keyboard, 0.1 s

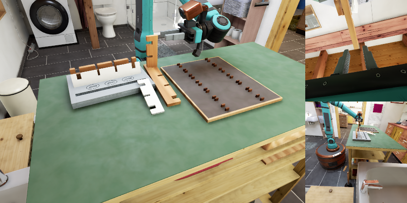R 49 244 711, -94 0 -34, 34 0 -94, 32. Base. Camera 1253, 0 62 79, 100 0 0

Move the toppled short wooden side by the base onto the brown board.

> a11 s4
